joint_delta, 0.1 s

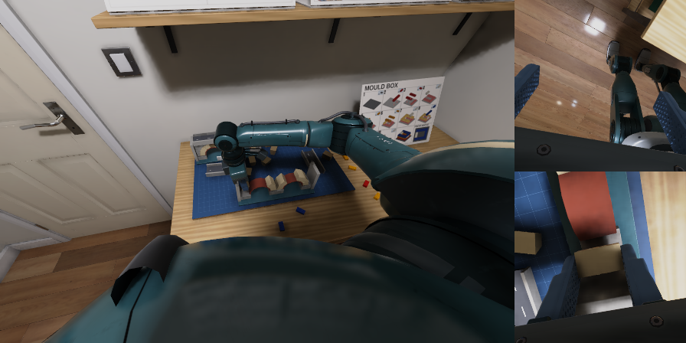R joints 65 33 -82 96 67 -96 168, 442 -153 917, -5 -15 -99, -96 27 0, 39. L joints 147 75 -121 130 -64 101 -127, 300 301 1193, 0 0 -100, 0 -100 0, 110. Torso joints 485. Base. Head -26 50. Camera 98 -34 1408, 57 -28 -77, -44 -90 0

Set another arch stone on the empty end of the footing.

R481496493486481523495496 B500500500 E500499
